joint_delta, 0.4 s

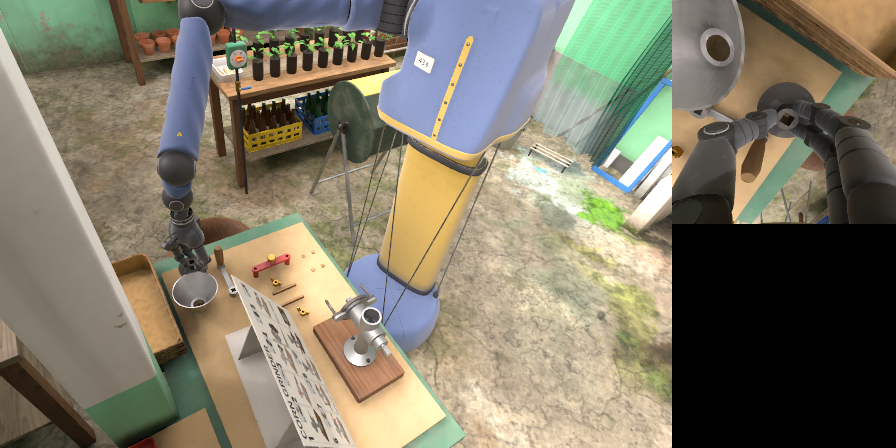R joints 94 32 -129 81 -54 9 -138, 865 -302 936, 1 1 -100, 14 -99 -1, 16, tips 0 -19 176, 15 20 177, -15 18 177. Torso joints 918. Base. Camera 1257 467 1964, -57 -39 -72, -64 76 9

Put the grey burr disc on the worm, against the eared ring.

R503569580464485607620485t500520491i500484494m500485494 B500500500
